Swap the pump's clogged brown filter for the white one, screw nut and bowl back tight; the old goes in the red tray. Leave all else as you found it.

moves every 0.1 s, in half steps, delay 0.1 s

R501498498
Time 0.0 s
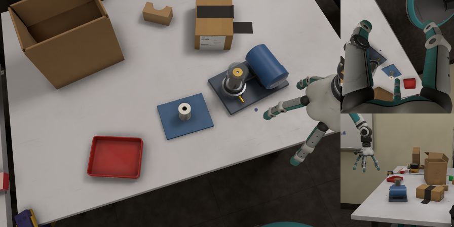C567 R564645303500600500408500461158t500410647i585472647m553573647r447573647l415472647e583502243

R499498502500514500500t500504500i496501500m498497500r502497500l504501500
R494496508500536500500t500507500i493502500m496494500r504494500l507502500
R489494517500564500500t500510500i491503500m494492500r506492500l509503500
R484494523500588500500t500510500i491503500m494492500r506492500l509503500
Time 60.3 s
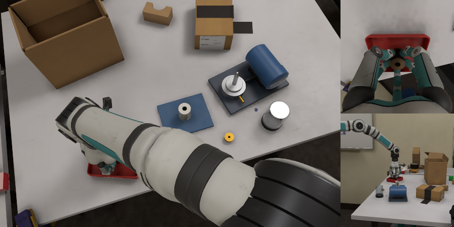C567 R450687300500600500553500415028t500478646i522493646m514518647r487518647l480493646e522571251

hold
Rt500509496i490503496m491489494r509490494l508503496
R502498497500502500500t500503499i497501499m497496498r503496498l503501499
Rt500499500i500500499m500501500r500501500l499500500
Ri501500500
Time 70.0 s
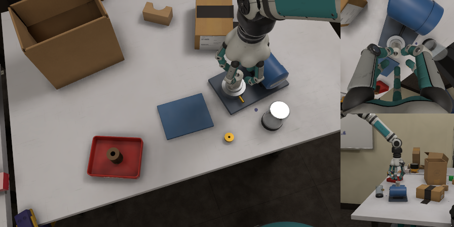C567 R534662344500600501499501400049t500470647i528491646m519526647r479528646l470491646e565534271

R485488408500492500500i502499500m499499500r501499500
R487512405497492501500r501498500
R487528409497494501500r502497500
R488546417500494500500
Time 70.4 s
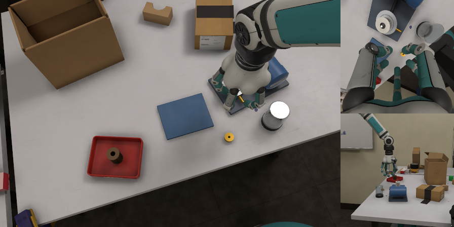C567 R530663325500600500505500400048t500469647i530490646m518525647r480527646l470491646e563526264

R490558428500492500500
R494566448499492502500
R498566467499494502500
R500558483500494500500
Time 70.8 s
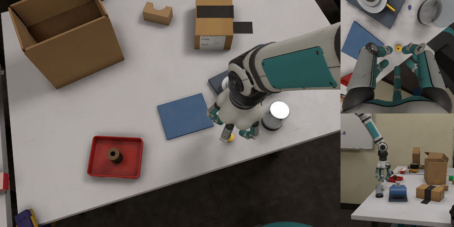C567 R529677314500600500510500401047t500469647i530490647m518525647r481526646l470491646e558530264

R501548491
R502532497500498500500
R504520498
R503508499
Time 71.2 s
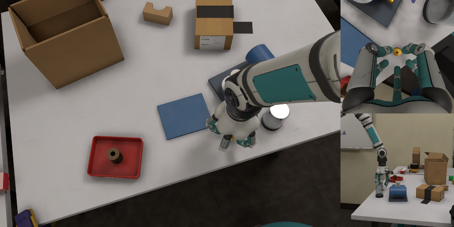C567 R528685313500600500512500401047t500469647i530490647m518525647r481526646l470491646e556535267

hold
hold
R501498498
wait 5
R502514501t500505499i497501500m498497500r502498500l502500500
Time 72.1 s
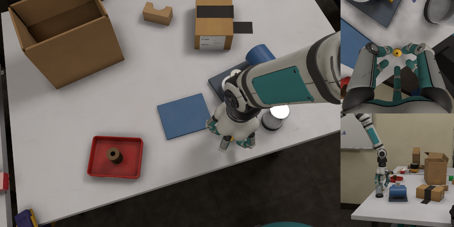C567 R528686312500600500512500401047t500469647i530490647m518525647r481526646l470491646e556535267

R502528501t500506499i495501500m497496500r503496500l504501500
R503532499t500506500m497496500
R503528499t500505500i495502500m497495500r503496500l504501500
R503520499t500504500i495502500m497495500r503496500l504501500
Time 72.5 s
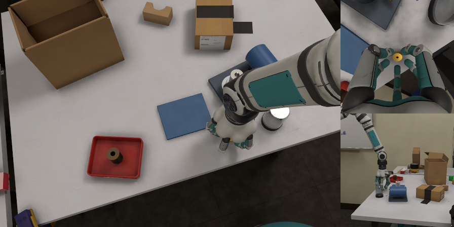C567 R528692313501600500512500401035t500476647i525492647m515521647r484522646l474492646e554540270

R503512499t500505500i495502500m497495500r503496500l504501500
R503504499t500505500i495502500m497495500r503496500l504501500
Rt500505500i495502500m496495500r503496500l504501500
Rt500505500i495502500m496495500r503496500l504501501
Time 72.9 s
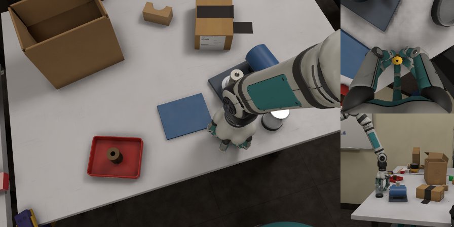C567 R529694313500600500512500401024t500481647i519494647m512516647r488517647l479493646e554542270

Rt500500499i495502500m499499499r503496500l504502500
Ri494502500r500500499l505502500
Rt500500499i499500499r500500499l506502499
Rt500507498i493502496m494492496r505493496l506502497
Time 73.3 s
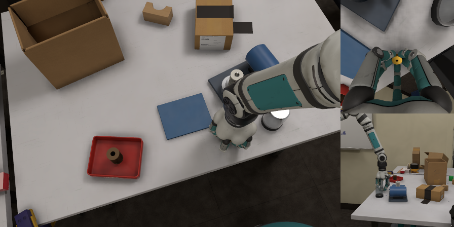C567 R529694313500600500512500401024t500481646i517495648m511516647r488517647l482494648e554542270

Rt500511495i486504491m490486492r510487492l513504492
Rr509487493
Rt500510495i486505492
Ri487505493
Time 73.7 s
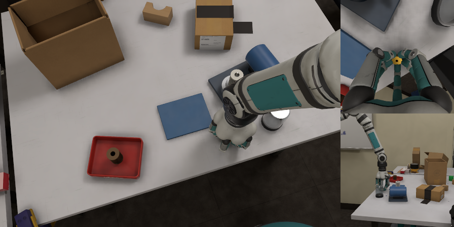C567 R529694313500600500512500401020t500482646i515494647m510514647r489516647l482494647e554542270

hold
hold
R501486498
R502470501
R502444504500498500500
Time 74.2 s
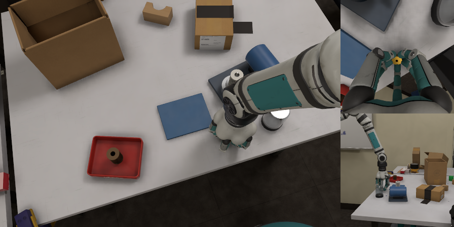C567 R528692313500600500512500401020t500482646i515494647m510514647r489516647l482494647e555540269

R503422509
R505406521500498500500
R510402536500496500500t500511495i487506493m491487492r508486492l514504493
R512408554t500511494i486506492m491486491l514504492
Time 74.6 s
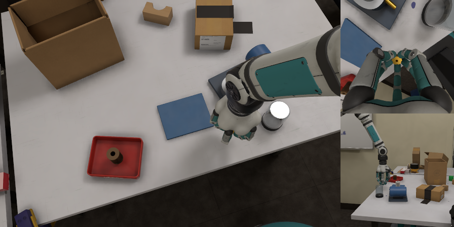C567 R529676316500600500514500401020t500482646i515494647m510514647r489516647l482494647e560528264

R514422569499498502500t500512494i485506491m490485490r509485491l515505491
R517440586500498500500t500513493m490484490r510484490l516505491
R518456594500498500500
R518476592500496500500t500510495i488505493m492487492r507487493l512504493
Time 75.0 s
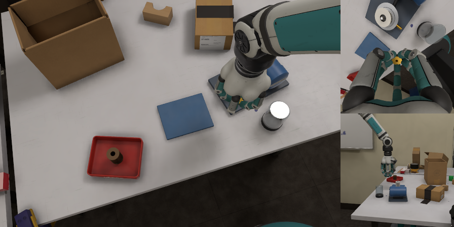C567 R532661332500600500516500401019t500483646i515495647m510514647r489515647l482494647e565528267

R517494582
R514512562r508486492l513505493
R510524543r508487492l513504493
R505524521
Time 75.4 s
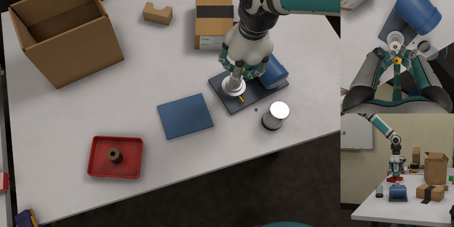C567 R534661348500600499517499401020t500482647i515495647m510514647r489515647l482494647e566537274

R503518507
R501508498t500511494r508486492l513505493
Rm492486492
hold
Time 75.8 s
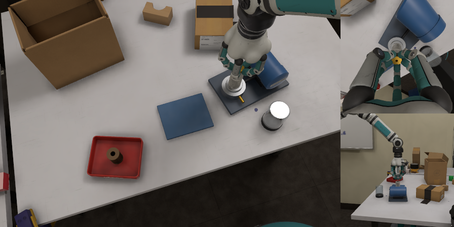C567 R534664350500600500517500401020t500482647i515495647m510514647r489515647l482494647e565540275

R501498498500498500500
hold
hold
hold
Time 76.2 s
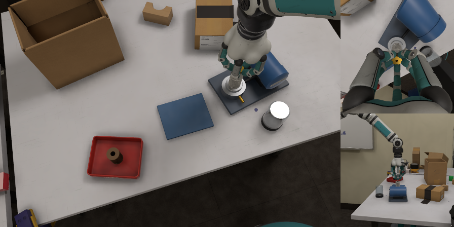C567 R534664350500600500518500402020t500482647i515495647m510514647r489515647l482494647e565540275

R502502497500502500500
R501506496
R501506496500504500500
R501506498500506500500
R503506499500508500500
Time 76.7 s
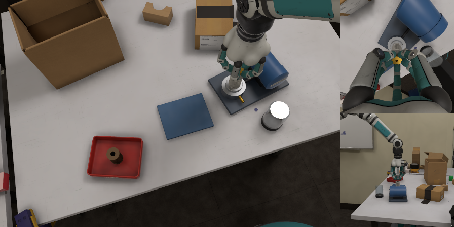C567 R534666349500600500516500401020t500482647i515495647m510514647r489515647l482494647e565540275

R503506499502510501500
R503506499502512501500
R501504498500520500500
R501502498500552500500t499511494i490504494m493486491l512504494
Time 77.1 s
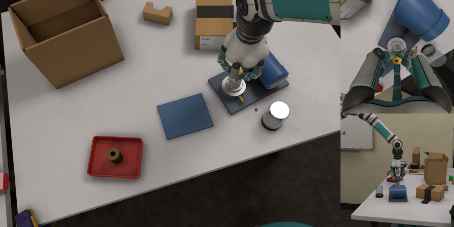C567 R534668349500600500507500400020t500482646i515495647m510514647r489515647l482494647e565541275

R503498499500584500500t499512494i489504494m492485491r508485491l513504493
R501498498500602500500t499513493i487505493m491484489r509484490l514504492
R501498498500606500500t499515492i484506491m489482488r510482488l517505491
R501498498502606501500t499515492m489482487
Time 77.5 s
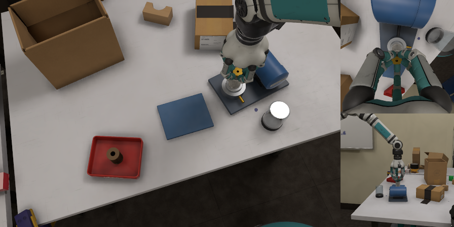C567 R534668349500600500448500414019t500483646i515494647m510513647r489515647l482494647e565542275

R501498498502606501500t499515492
R501498498500606500500t499515492
R503498499500606500500
R502498501500606500500
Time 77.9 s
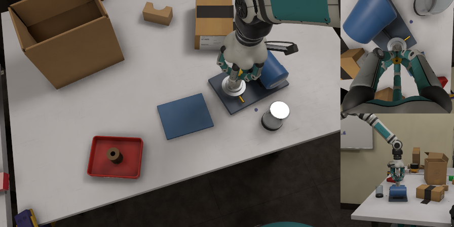C567 R534668349500600500403500475019t500483646i515494647m510513647r489515647l482494647e565541275

R502498501500606500500
R502498501500606500500
R502498501502606501500
R502498501502606501500t499515491i485508491r509482489
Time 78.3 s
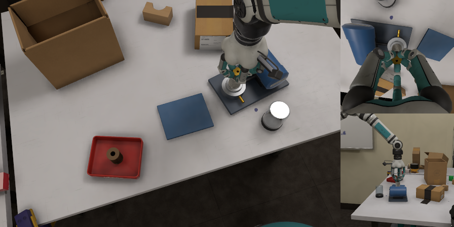C567 R533668349501600500414500551019t500482647i515494647m510513647r489515646l482494647e564542275

R502498501500606500500
R502498501500606500500
R502498501502606501500
R504498501502606501500
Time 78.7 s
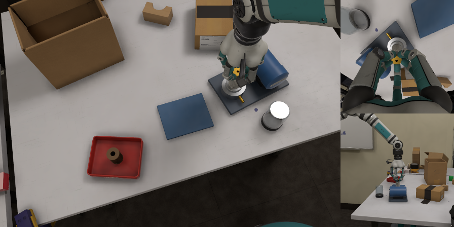C567 R533668349501600500474500597019t500482646i515494647m510513647r489515646l482494647e564542275

R504498501500606500500
R504498501500606500500
R504498501502606501500
R504498501502606501500
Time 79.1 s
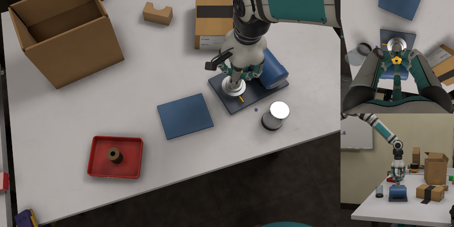C567 R533668349501600500550500587019t500482646i515494647m510513647r489515646l482494647e564542276

R504498501500606500500
R504496501500606500500t499516491m489483488r508481489l516504491
R504496501500606500500
R504496501502606501500
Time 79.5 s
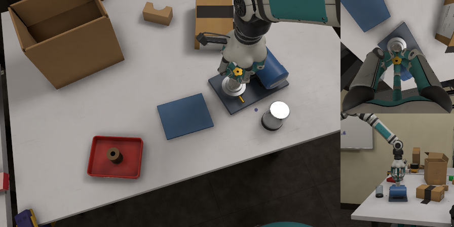C567 R534668350500600500596500526019t500482646i515494647m509513647r488514647l482493647e565542276

R504496498502606501500
R504496498500606500500t499516491i486506492r510482488l517506491
R504496498500606500500
R504496498500606500500
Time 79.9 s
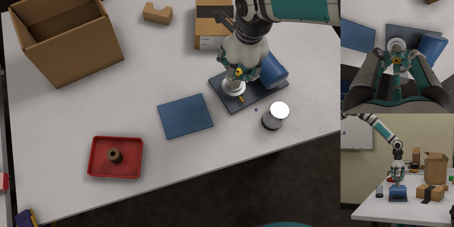C567 R534668350500600500587500451019t500482646i515495647m509513647r488514647l482493647e565542276

R503496499500580500500
R503496499500538500500t499516491m491482488r511482488
Rt499516491
Rt499516491
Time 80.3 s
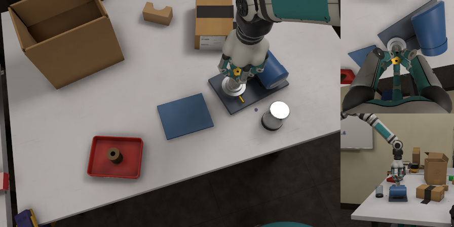C567 R534668349500600500556500417019t500482646i515495647m509513647r488514647l482493647e565542276

Rt499515491i487505492r510483488l516506491
Rt499508496i494503497m496491495r505491495l508503496
Rt500499500i500500501m500499500r500500501l501500500
R503496499500498500500i501500500m500501500r500501500l499500500
hold
R501498498500498500500t500500499i501500499m501500499r500500499l500500499
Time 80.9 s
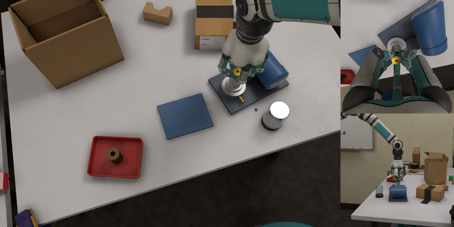C567 R534668349500600500557500418023t500481647i516494648m510515648r487516648l480493648e565542276

R501498498500496500500t500499499m501500499r499500499l499499499
R501498498500470500500t500494500i505498500m504504499r497503499l496498499
R503498499500430500500i507498500m505505499r497504499l496499500
R501498498500404500500t500497501m504504500r499503500l498500500
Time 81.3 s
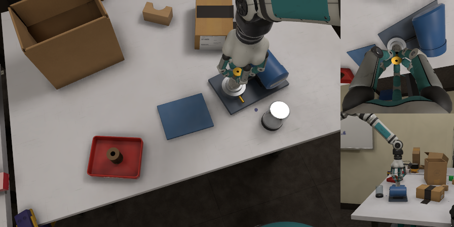C567 R534668350500600500569500428029t500477646i519493647m512517646r485518647l478492647e565542276

R502500497500396500500r501501500
R502498497500394500500i501500500
R503498499500394500500
R503498499500394500500
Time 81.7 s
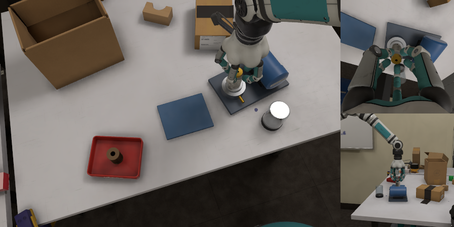C567 R534668349501600500600499496033t500476647i523492647m515520646r485520646l476492647e565542276

R501500498499394502500
R501498498499394502500
R503498499500394500500
R503498499500394500500
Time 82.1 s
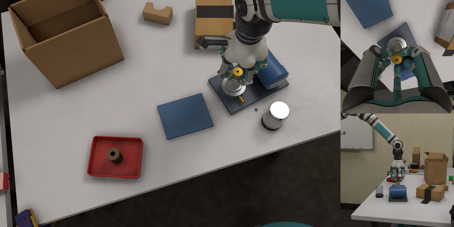C567 R534668349500600500574500568033t500476647i523492647m515520646r486520646l476492647e565542276

R501498498500394500500
R501498498500394500500
R501498498500394500500
R501498498500394500500
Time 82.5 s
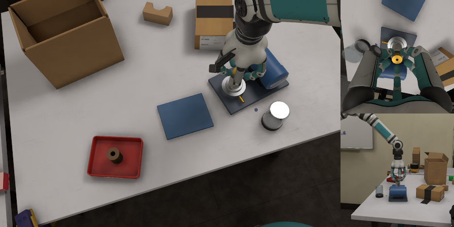C567 R534668349500600500505500600033t500476647i523492647m515520646r486520646l476492647e565542275

R501498498500394500500
R503498499500394500500
R503498499500394500500
R503498499500394500500
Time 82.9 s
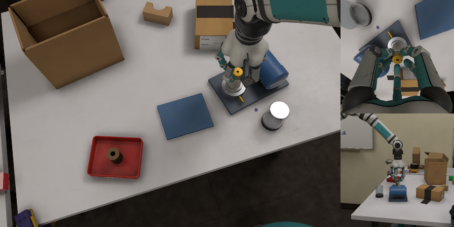C567 R534668349500600500433500574033t500476647i523492647m515520646r486520646l476492647e565542275

R502498497500394500500
R502498497500394500500
R501498498500394500500
R501498498500394500500
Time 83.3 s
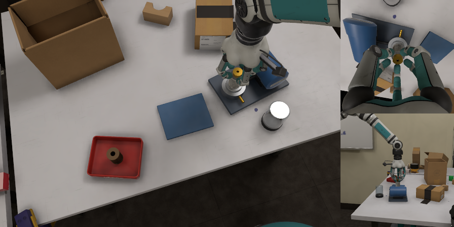C567 R534668349500600500400500505033t500476647i523492647m515520646r486520646l476492647e565542275

R501498498500394500500
R501498498500394500500
R503498499500394500500
R503498499500394500500
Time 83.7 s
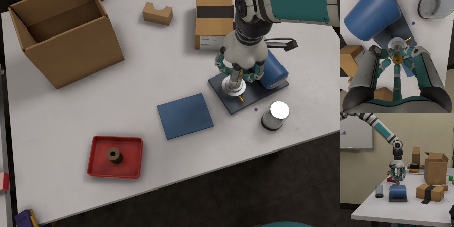C567 R534668349500600500426500433033t500476647i523492647m515520646r486520646l476492647e565542276

R503498499500394500500
R501498498500394500500
R501498498500394500500
R501498498500422500500
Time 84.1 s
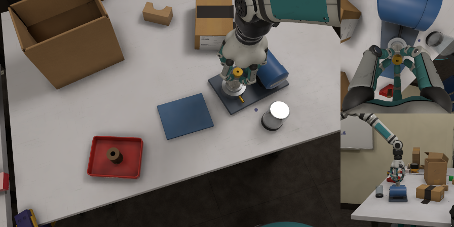C567 R534668349500600500494500400033t500476647i523492647m515520646r486520646l476492647e565542276

R503498499500464500500
hold
hold
Rt500501500i499500500
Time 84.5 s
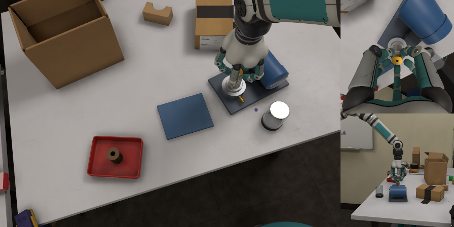C567 R534668349500600500520500402033t500476647i523492647m515520646r486520646l476492647e565542276

Rt500505500i495501500m498497500r502497500l504502500
Rt500506500i494502500m497496500r503496500l505502500
Rt500506500i494502500l505502500
R502498497500502500500t500506500i494502500m497496500r503496500l505502500
Rt500506499i494502499m497496500r502498500
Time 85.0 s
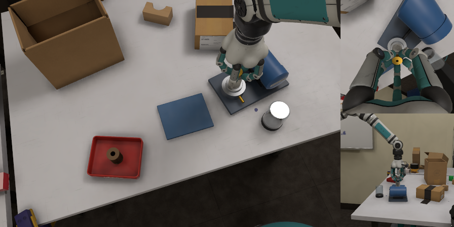C567 R534668349500600500519500402023t500482648i518494648m512516647r488516647l481494647e565542276

R501500498500510500500t500501499i499501499m497496500r500500499l501500499
R502500497500546500500t500505497i493502496m497496497r503495497l506502496
R502500497500582500500t500510495i486505493m493491494r507489494l513504493
R501500498502602501500t500515492i480507488m489486489r511484490l519506489
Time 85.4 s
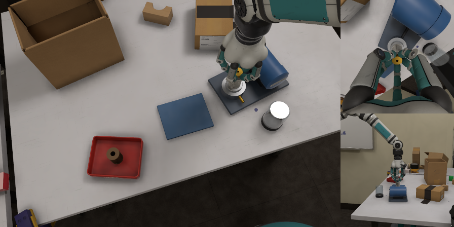C567 R534668349501600500488500401020t500483647i516494647m511515647r489516646l482494647e565542276

R501498498502606501500t500516492i480507488l519506489
R501498498500606500500t500515492
R501498498499606502500m488487490l518506490
R501498498500606500500r510484490
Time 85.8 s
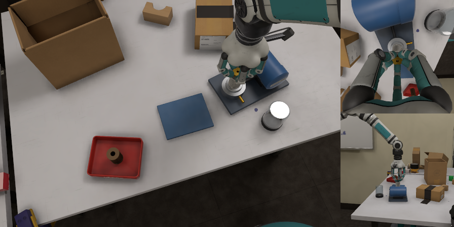C567 R534668349500600500421500438019t500484647i516495647m511514646r489515646l483494646e565542276

R500498500500606500500
R500498500500606500500
R500498500502606501500
R500498500502606501500
